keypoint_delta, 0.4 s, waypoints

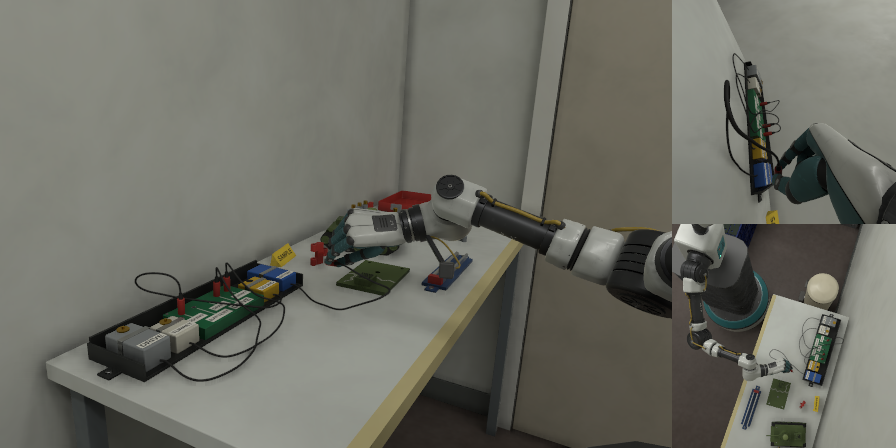R 7 324 897, -62 66 42, -77 -42 -48, 1, tips 15 34 124, 16 56 126, 7 44 65, -10 42 58, -22 41 52. Base. Camera 406, 1 27 96, 100 -3 0

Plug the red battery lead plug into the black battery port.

R454475486513519484519517501t501513496i502487495m500501498r500501498l500500499
